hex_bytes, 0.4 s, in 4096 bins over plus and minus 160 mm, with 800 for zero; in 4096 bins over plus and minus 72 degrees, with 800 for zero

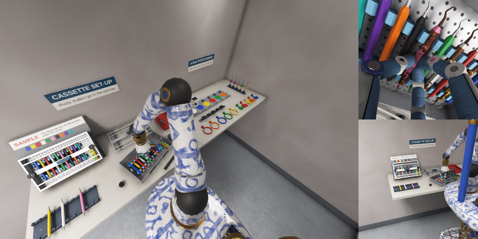R -210 704 384, -1 100 0, -55 0 -83, 5, tips 0 -14 145, 6 5 145, -8 5 146. Base. Camera 733, 0 71 71, 100 0 0

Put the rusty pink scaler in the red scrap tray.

7FE81E7D78E47FF800FFF800800800800800800800800800800800800
